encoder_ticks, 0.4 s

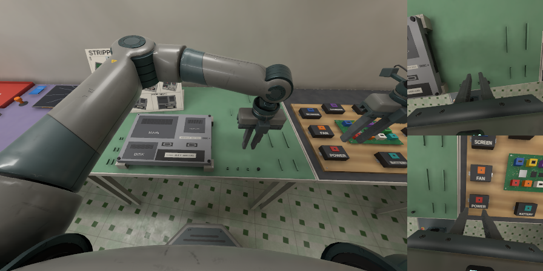R joints 102 83 -93 116 -85 97 -141, 454 -507 138, 0 0 -100, -10 -100 0, 40. L joints 94 -4 -93 100 93 -86 103, 452 -161 87, 1 1 -100, -1 -100 -1, 22. Torso joints 609. Base. Camera 130 -1 545, 62 2 -78, 3 -100 0
3204,2994,987,3372,1075,3147,444,40,3119,1998,986,3182,3104,1069,3224,22,609,0,0,2048

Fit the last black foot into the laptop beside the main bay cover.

3204,2993,987,3373,1075,3147,445,40,3111,1916,988,3187,3097,1072,3312,22,609,0,0,2048
